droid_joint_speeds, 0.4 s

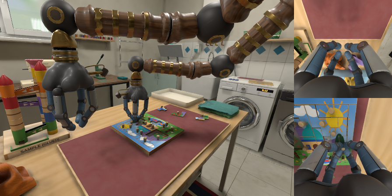R joints 25 37 -62 75 32 -94 92, 696 -113 51, 0 0 -100, 53 -85 0, 8, tips 0 -14 178, 15 0 179, 0 14 179, -13 0 179. L joints -50 63 93 97 -63 -91 -16, 657 246 180, 0 0 -100, -84 -54 0, 22, tips 0 20 179, 21 0 179, 0 -21 179, -21 0 179. Torso joints 480. Camera 261 460 388, 51 -80 -30, -84 -54 3

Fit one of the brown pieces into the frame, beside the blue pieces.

[0.01, 0.00, 0.01, 0.05, 0.00, -0.04, 0.01, 0.89, 0.000, -0.019, 0.002, 0.022, 0.000, 0.004, 0.000, 0.021, 0.004, -0.024, 0.000, 0.004, 0.00, 0.00, 0.00, 0.00, 0.00, 0.00, 0.00, 0.89, 0.000, 0.000, 0.000, 0.000, 0.000, 0.000, 0.000, 0.000, 0.000, 0.000, 0.000, 0.000, 0.000]
